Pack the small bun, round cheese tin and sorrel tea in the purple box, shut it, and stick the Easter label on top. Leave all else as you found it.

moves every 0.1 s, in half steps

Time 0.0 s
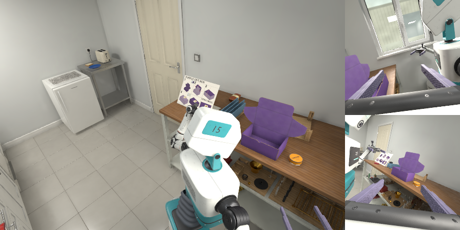C534 R626720373509507599599487492128e558756296 L563697503566507425425512435128e487758534

hold
R500496500 L500496500
R500488500e500488500 L500488500e500488500
R500476500e500474500 L500476500e500476498
R500466500e498464500 L500466500e500464498
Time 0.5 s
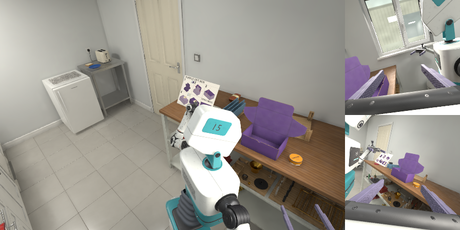C534 R626716373509507599599487492128e558754296 L563693503566507425425512435128e487755534

R500458500e502458500 L500456500e500456502
R500448500e504454498 L500448500e502450506
R500448500e504454498 L500448500e502452506
R500454500e502458500 L500456500e500456502
R500458500e500460500 L500460500e500460500
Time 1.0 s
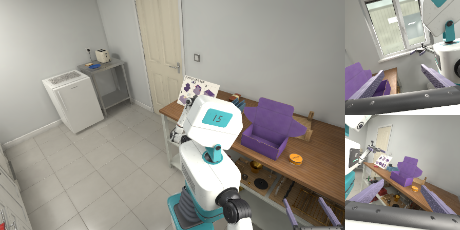C534 R626703373509507599599487492128e559742295 L563680503566507425425512435128e487742535

R500462500e498462500 L500462500e500464498
R500462500e498462500 L500462500e500462498
R500460500e500460500 L500460500e500460500
R500462500e500462500 L500462500e500462498
R500462500e500462500 L500462500e500462498
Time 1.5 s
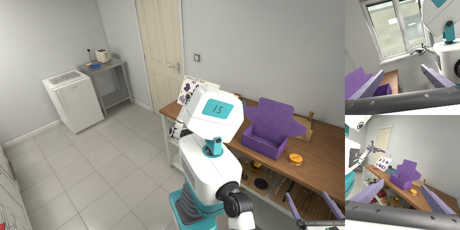C534 R626692373509507599599487492128e559731295 L563670503566507425425512435128e487731535

R500462500e498462500 L500462500e500462498
R500460500e500460500 L500460500e500460500
R500460500e500460500 L500460500e500460500
R500460500e500460500 L500460500e500460500
R500462500e500460500 L500462500e500460500
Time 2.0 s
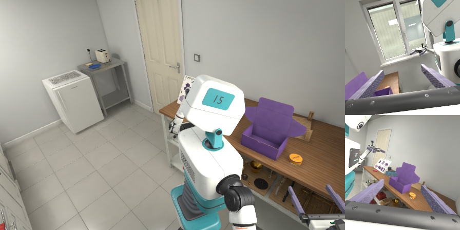C534 R626682373509507599599487492128e559720295 L563660503566507425425512435128e487720535

R500466500e498462502 L500464500e500464498
R500474500e494466504 L500472500e498470492
R500484500e496478504 L500486500e498482492
L500496500
hold
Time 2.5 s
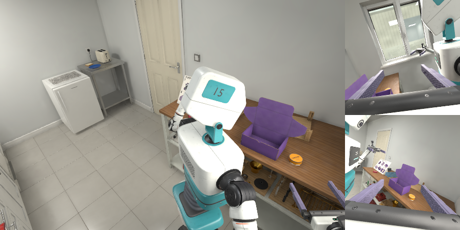C534 R626677373509507599599487492128e558713296 L563654503566507425425512435128e487714533

hold
hold
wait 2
R498494506500498498500
R495484516502492496500
R491472526504488494500e525478489
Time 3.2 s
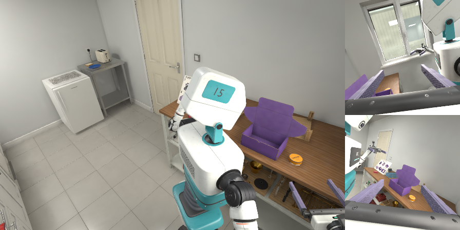C534 R626675375507506600599486494128e560712296 L563654503566507425425512435128e487714534

R488462535506484494500e533470486
R482452543506480492500e543464486
R478444549508476492500e549454486
R473442553508476494500e553446489
R473440557506476496500e553434487
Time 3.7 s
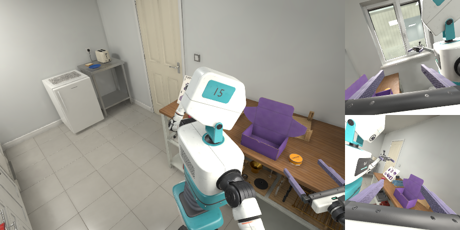C534 R621663386489501599597480511128e572700292 L563654503566507425425512435128e487714534

R473440557506478496500e551422489
R477442557504482500500
R483446555502486502500
R489452554502492504500
R499460550500500506500
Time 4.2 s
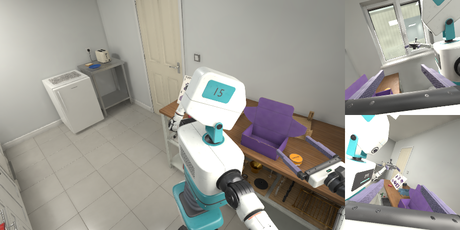C534 R615646403471498596594479528128e583674290 L563654503566507425425512435128e487714534

R512468545496506508500e508406506
R524474539496512508500e497404510
R534478532496518506500e483404511
R541484524494522506500e475410513
R547486514494524504500e471420515
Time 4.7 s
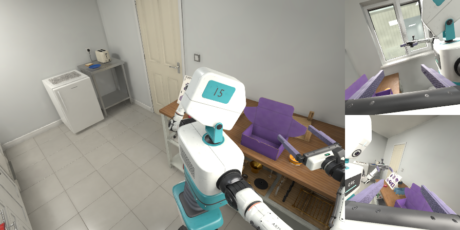C534 R622640413483502599598487517128e581648292 L563654503566507425425512435128e487714534

R550488505494526502500e469434514
R548490498494526500500e467442514
R542490494496522500500e467450512
R534492492496520500500e473462513
R526494491498514500500e478474509
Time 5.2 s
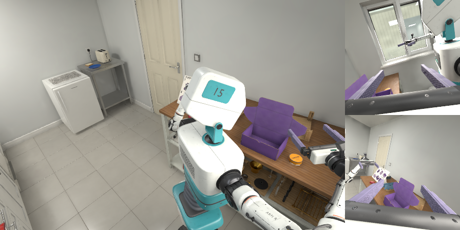C534 R634637412505506600599488496128e573632296 L563654503566507425425512435128e487714534

R516496493498510500500e488484507
R508500496e494494502
Re500498500
hold
hold
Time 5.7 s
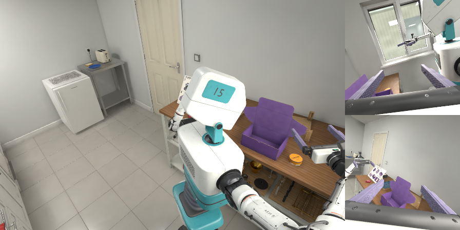C534 R636637411509507599599488491128e571630297 L563654503566507425425512435128e487714534

hold
B500500502
B500500508
B500500516
B500500524
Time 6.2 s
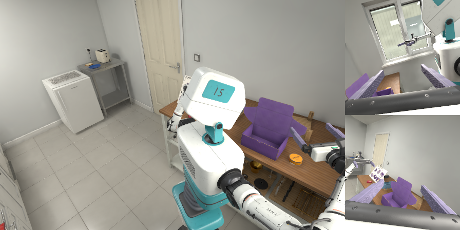C534 R636637415506507600599488495128e574630298 L560654505568507427427512433128e484714533

R500498502 B500500530
B500500537
R500500502 B500500544
L498500500 B500500550
B500500556
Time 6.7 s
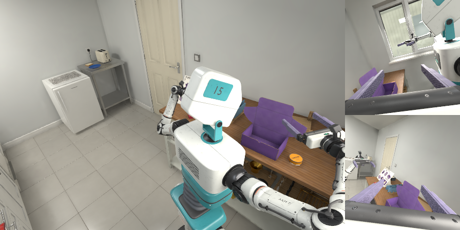C534 R634636434490507599599488511128e591630308 L545654510579507439439512422128e466714526

B500500561
B500500566
B500500570
R500500502 B500500574
B500500577
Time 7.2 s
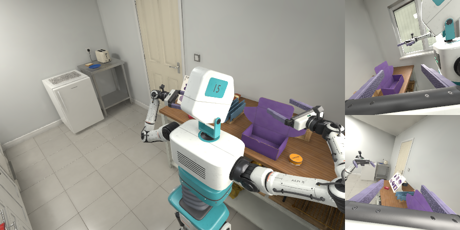C534 R625636464464507593592488537128e616630330 L518654513592507462462512408128e439714509

R500500500 B500500580
L498500500 B500500581
B500500582
B500500583
B500500583
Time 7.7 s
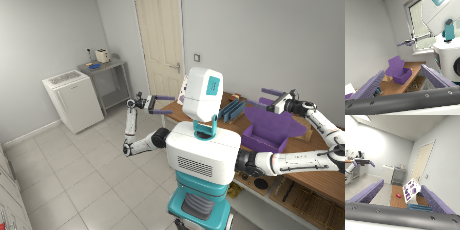C534 R603636494437507577576488564128e636630364 L487654508600507493492512401128e414714479

B500500581
B500500579
B500500577
B500500575
B500500571
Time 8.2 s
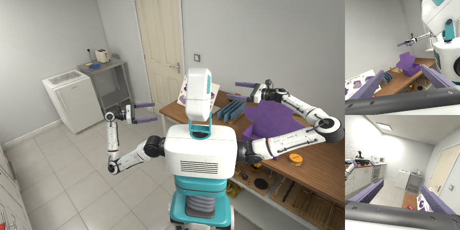C534 R576636515417507555554488583128e646630401 L460654494597507523522512403128e399714444

B500500567
B500500562
B500500557
L502500502 B500500551
B500500545
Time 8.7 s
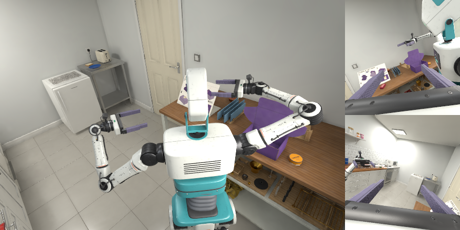C534 R554636524407507537536488592128e645630430 L445654480591507542541512409128e395714416

R502500500 B500500538
B500500531
B500500524
R502500500 B500500518
B500500510
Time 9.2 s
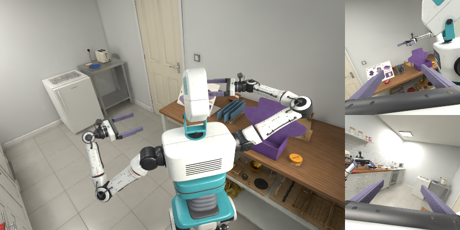C534 R542636528404507527526488596128e643630444 L438654472585507552551512415128e395714402

R502500500 B501500504
L502500502 B506500503
B515500506
B525500510
B534501514
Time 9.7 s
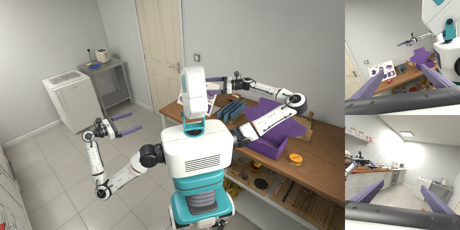C534 R537636536403507524523487596128e641630452 L435654477584507554553512416128e394714405

B542501518
B549501520
L498500500 B555501523
B560501525
B564502527
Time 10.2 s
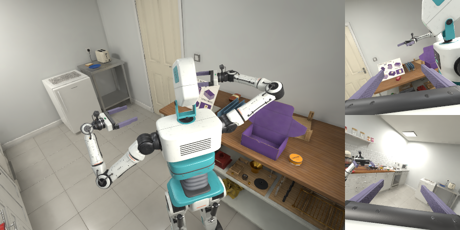C534 R522636562402507517516488598128e631630489 L425654495580507560559512420128e389714422

R498500500 B566502528
B568502529
B569502529
B568502528
B565501527
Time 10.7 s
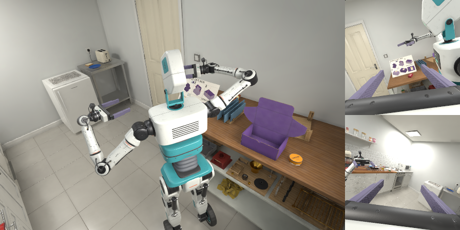C534 R494637601400507505504488599128e613630537 L405654524572507569568512428128e380714444

B562501526
B558501525
L500500500 B553501522
B546501519
B538501516
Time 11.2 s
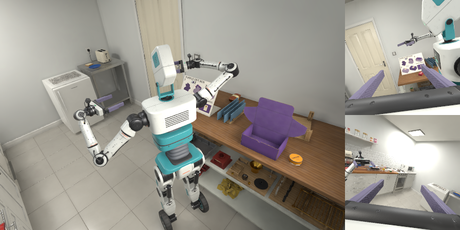C534 R471637627400507496495488599128e594630575 L390654542566507575574512434128e371714461

B530501513
L502500498 B522500509
B513500506
hold
hold
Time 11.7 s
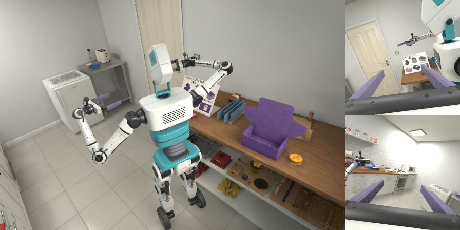C534 R464637633400507494493488599128e587630587 L385654547564507577576512436128e367714467

hold
hold
hold
hold
R502500500
hold
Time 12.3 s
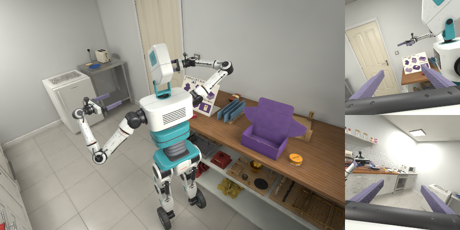C534 R464636633400507494493488599128e587630587 L385654547564507577576512436128e367714466

hold
hold
R531516522497508486479
R564530545493516474476
R580530550494522470500e485448437
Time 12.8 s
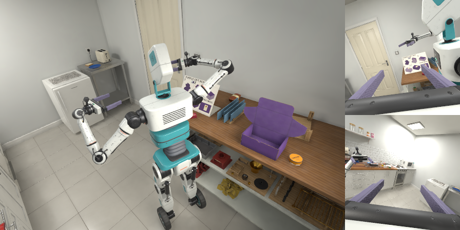C534 R471640638401517499498490600116e587626582 L385654547564507577576512436128e367714466

R584530550494524470500e481450439
R588528548493526472500e493474448
R592526549491528474500e506496458
R598524547491530478500e514508465
R602522545493532480500e516512465
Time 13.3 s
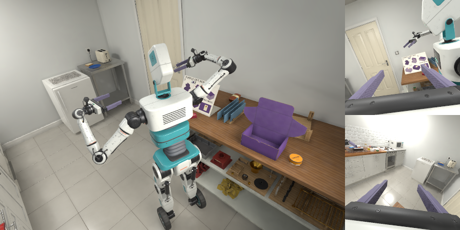C534 R493646650410539519518495598104e587621569 L385654547564507577576512436128e367714466

R604520543493532480500e516514467
R606518541493534482500e515516471
R608520537493536484500e517520473
R610518536493536486500e517522475
R612518534493536488500e513520477
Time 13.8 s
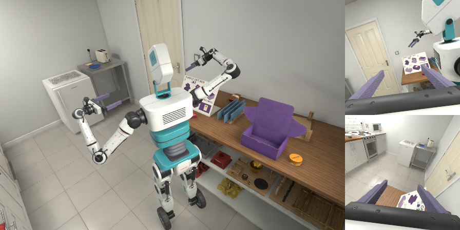C534 R525652662429555544550496586104e592627560 L385654547564507577576512436128e367714466

R613520530493536490500e511516479
R613520528492538494500e507512478
R613522526492538494500e507512480
R613524522490538496500e509516484
R611526520490538497500e507512486
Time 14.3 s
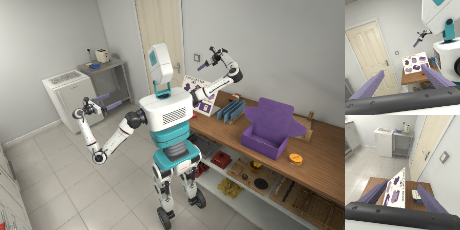C534 R553657668449562559574498567104e595632555 L385654547564507577576512436128e367714466

R609530518492538498500
R609532516492538498500
R608538511490536499500
R606542511490536501500
R604546511492538502500
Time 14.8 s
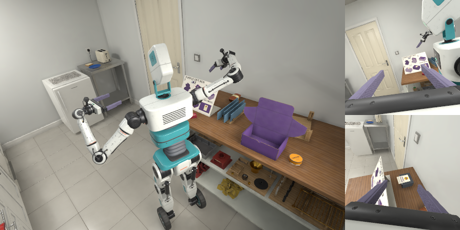C534 R586667673473568568594504534104e594631553 L385654547564507577576512436128e367714466

R600552509490538503500
R596558509490536503500
R594564511490536503500
R590572511488536503500
R584578508486536503500
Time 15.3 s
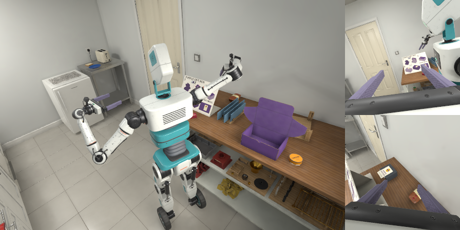C534 R613684675493574566600509499104e594630559 L385654547564507577576512436128e367714466

R576584510486534503500
R570590512486534503500
R562596511484532501500
R554600509484530499500
R548602508484530499500
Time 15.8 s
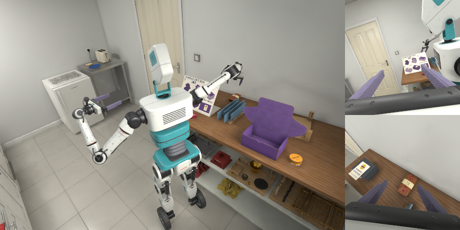C534 R630706678508583556595510471104e594633576 L385654547564507577576512436128e367714466

R542604510482528497500
R536606510480526495500
R530602508482522493500
R518564503490514496500
hold
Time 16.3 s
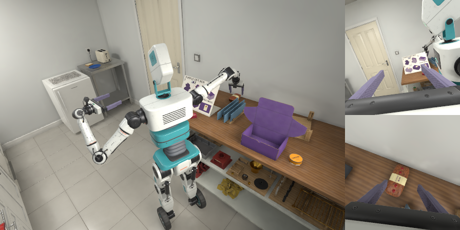C534 R640735680522590537585501448104e592645593 L385654547564507577576512436128e367714466

R500498500500500498500
hold
hold
hold
hold
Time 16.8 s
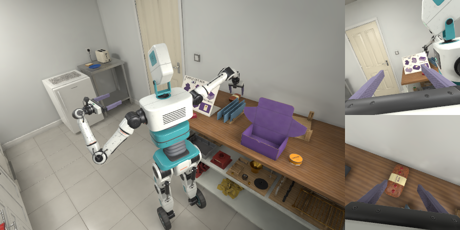C534 R640735680523590537585500448104e592644594 L385654547564507577576512436128e367714466

R485508511500510500503
R473522523500520500504
R481542527500518500500
R495556528500512500500
R509560526
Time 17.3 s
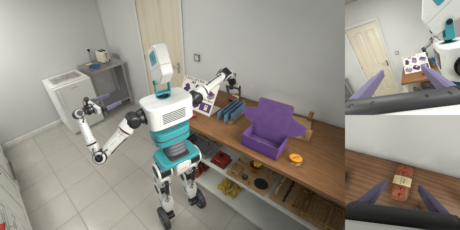C534 R637741684527590534579500438108e589650601 L385654547564507577576512436128e367714466

R515560525
R515550519
R511532511
R508518508502500500500
R506510506
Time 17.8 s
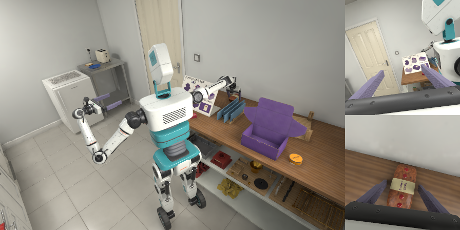C534 R640754689527590534578500437108e591667603 L385654547564507577576512436128e367714466

hold
hold
R498500502500500500460
R498500502500500500460
R500500500500500500460
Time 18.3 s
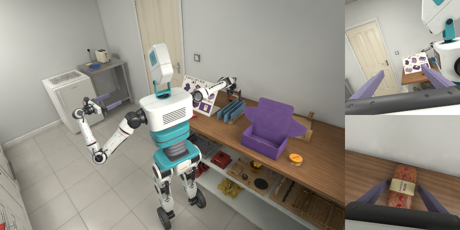C534 R640755690528590534578500437098e591668603 L385654547564507577576512436128e367714466

R500500500500500500461
hold
hold
hold
hold
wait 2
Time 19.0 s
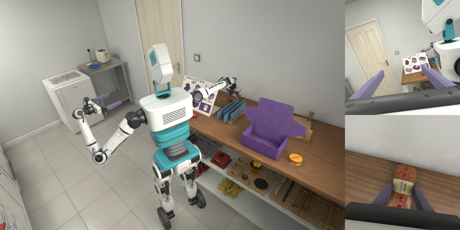C534 R640754690528590534578500437061e591668603 L385654547564507577576512436128e367714466

R498482502 L486512503498492498481
R498462502 L470522504498484496500
R500450502 L464526504498480494477
R490436503502498504500 L458532504496476492500
R469418510503498510500 L448540505494470492500
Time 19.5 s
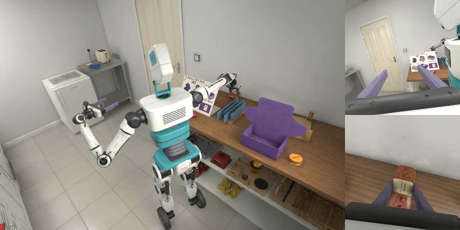C534 R638743691525590535578502438061e590660603 L376661548550506587586506450105e373720465

R449410517507498514500 L442546507494466492500
R431414521509496520500 L440548507495466490500
R423422524511494523500 L440546507495466490500
R420422528511494523500 L440546505495466490500
R421422526511494525500 L438546505495466490500
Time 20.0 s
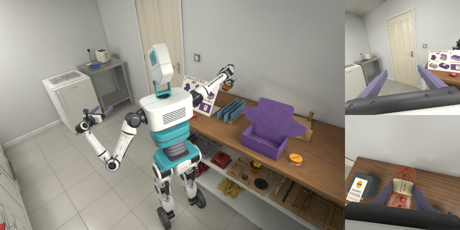C534 R621722696509590543578521441060e590647598 L361672550523507597597496477105e385728463

R421420526511492525500 L438548505494466492500
R423420522511492525500 L440548503494466492500
R423418516513492525500 L440548503495466490500
R426414506513490523500 L440548501495466490500
R428410496511488521500 L440546501495466490500
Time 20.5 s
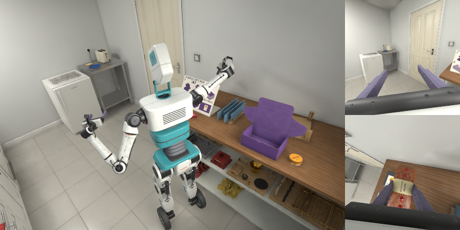C534 R598698701483583553575546452060e590641593 L343687551489511599598486513105e396733461

R433410487509486520500 L438548501495466490500
R435408479509484518500 L438548501495466490500
R437408471511482519500 L440548499495466490500
R440410467511482517500 L442548497494466492500
R442414459509480516500 L442548497494466492500
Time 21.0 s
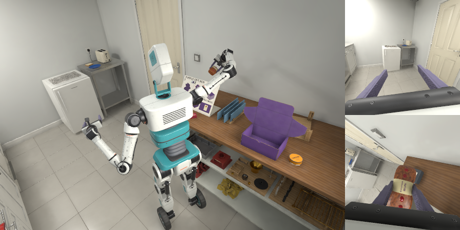C534 R581673694462573557572562469060e592636584 L326700551460519590587479543105e403735461

R444416449509478516500 L440548497495466490500
R449420437511476515500 L456536498496474492500
R451426429511474513500
R456436420511472511500 L496502498
R458450412512468509500
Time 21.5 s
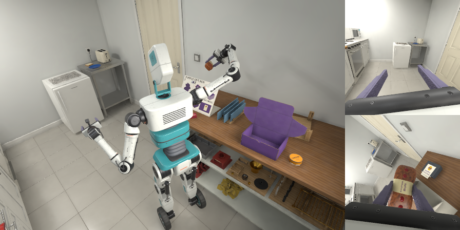C534 R569655678443563553570571490060e596637571 L319706551448522583579476556105e404737464

R459470408512466509500 L500500500
R460490410510464506500
R460510418508462504500
R460528428508462502500
R453544440506462500500
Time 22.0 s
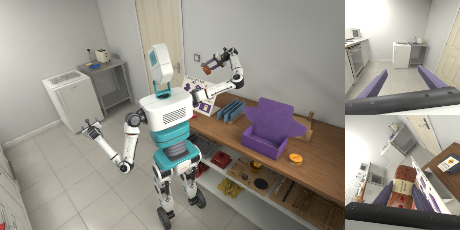C534 R558654655425555537564574520060e601646560 L319706551448522583579476556105e404737464

R446554449502462498500
R438560459500462496500
R434562465500464494500
R427562470498464492500
R423558474497464488500
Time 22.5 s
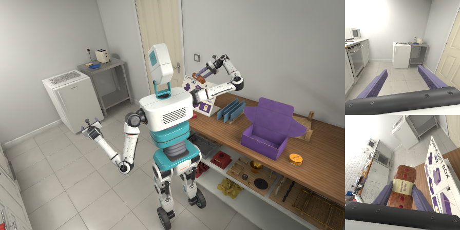C534 R538672643420559507556570544060e603652565 L319706551448522583579476556105e404737464

R419554478497466484500
R419548480499470480500
R419540480501474478500
R421534482501478474500
R431524484503482474500
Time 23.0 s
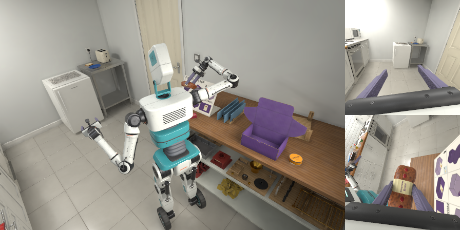C534 R516684637436576488557558558060e599655583 L319706551448522583579476556105e404737464

R445514487505488478500
R454506490507492480500
R456504492507496480500e438600611
R448498495511500479500
R440490493517504475500e396544607
